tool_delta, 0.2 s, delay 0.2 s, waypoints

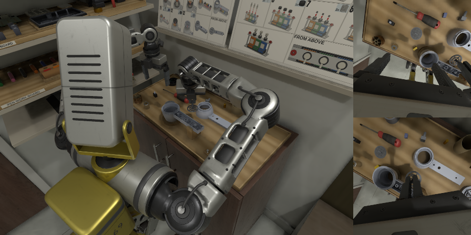R 21 534 699, 4 94 35, 100 -1 -9, 6. L -132 482 804, 0 100 0, 82 0 -57, 110. Base. Camera 683, -6 67 74, 100 9 0

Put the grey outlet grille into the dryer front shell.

R517407506505500489494 L500500500 B500500500
